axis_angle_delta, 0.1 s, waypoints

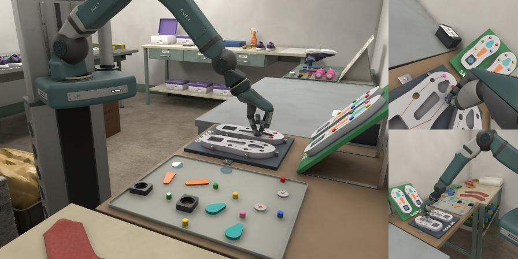R 558 379 48, -2 -1 -100, 81 58 -2, 0, tips 14 42 124, 17 53 126, 6 44 66. Camera 1171 -352 388, -74 58 -34, 62 79 0

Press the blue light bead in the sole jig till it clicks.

position: 1.6 -2.6 1.0; rotation: 0.52 -0.68 0.52 0.3; thumb: 0.0 -0.4 0.0; index: -0.1 0.4 0.0; middle: 0.0 -0.1 0.1
